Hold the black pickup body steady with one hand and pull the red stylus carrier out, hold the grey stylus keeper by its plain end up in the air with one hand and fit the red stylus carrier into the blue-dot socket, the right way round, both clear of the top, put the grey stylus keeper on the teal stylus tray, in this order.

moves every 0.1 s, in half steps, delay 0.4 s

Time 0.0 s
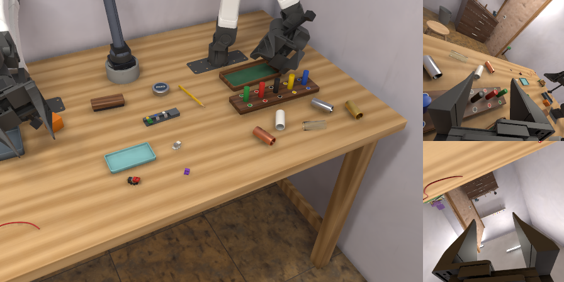C543 R411654407558525423581477554075 L550656499487524404408461503075

hold
R502488501 L499486497500502496500
R504468502501498503500 L497466494500506491500
R514454503504492509500 L498446487501510480500
R530448502504484518500 L495434479500518469500
R546468503507478526500 L491442473501524460500
R552500504509474530460 L488458471502526458500
R553524507511474531460 L486476470500528457500
R553536507512472533466 L484488469501528455500
R553536507512472533500 L487494468499528454500
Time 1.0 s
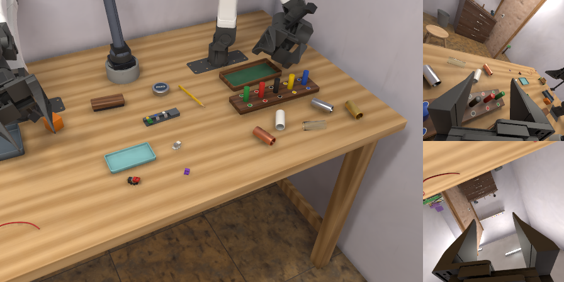C543 R414648408561531427579480558075 L549648497483525405405471509075

R554536505510472532500 L489500469499528454500
R554536505510472532500 L491502470496528455500
R553538507510472532500 L491504470496528455500
R553538507512472533500 L491506470495528457500
R552538509512472533500 L489504469495528457500
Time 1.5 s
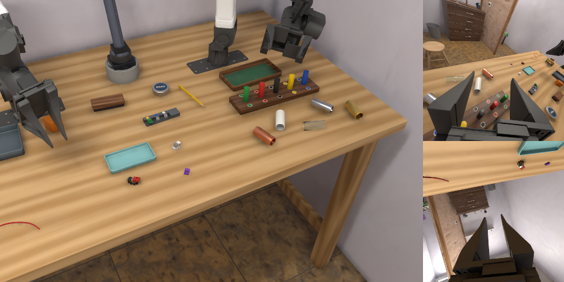C543 R425654410564551443570491571030 L547644490474531408404500527075

R553538507512472533500 L492506469494528459500
R552536509512472533500 L492506469494528459500
R552536509512472533500 L492506469493528458500
R552536509512470533500 L491506470493528458500
R553536507512470533500 L491506470493528458500
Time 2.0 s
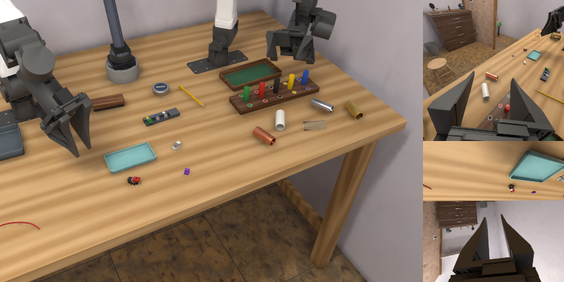C543 R436662411560570461555499583030 L544644484467536413415529544075

R550534508512470533500 L492508469492528460500
R545532508511474531500 L492508467490528459500
R539528507509476525500 L492510467489530460500
R530522507507482522500 L493510469489530460500
R523516503505486516500 L493510469489530460500
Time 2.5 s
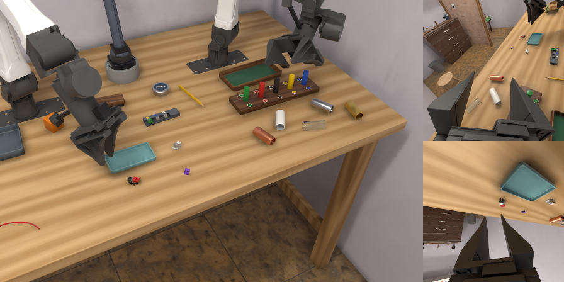C543 R447670413548585480537502593030 L542644478462541417437554556075

R517512502 L492510469487528460500
R511508501501494507500 L492510467487528460500
R504506500 L493508469487526464500
L496506473489524469500
R503502499 L497506480492518476500
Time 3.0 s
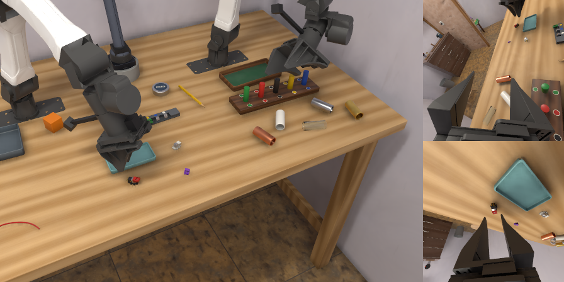C543 R454674415536593491523500597030 L540646472457545422467572560075

L498506486496512482500
hold
L501504494498504495500
L503504495
hold
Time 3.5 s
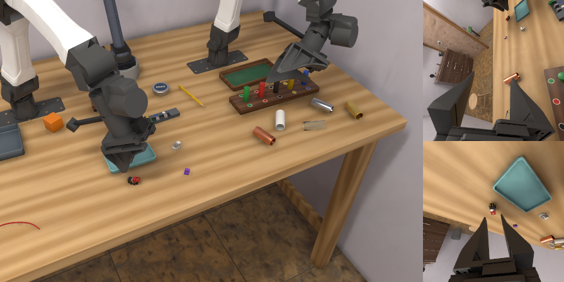C543 R454675415535593492522500598030 L539647467455549425493582557075

hold
R500514500502500501500
R499528502504502500500
R499542502507504499500
R495552504509504500500
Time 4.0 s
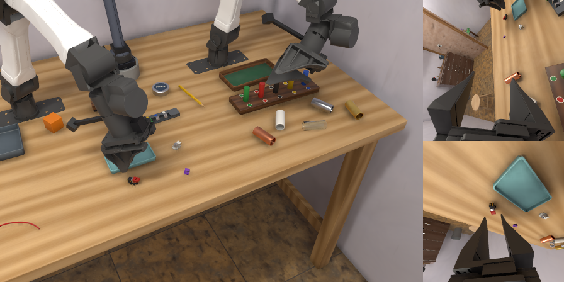C543 R455675415535593492522500598030 L538647466455549425496582557075

R494554503508504502500
R493548501
R495538502
R496526500
R496518500
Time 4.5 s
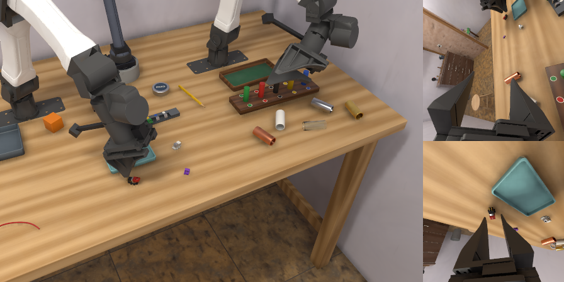C543 R455681415536593494524497597030 L538647466455549425496582557075

hold
R495514504
hold
hold
hold
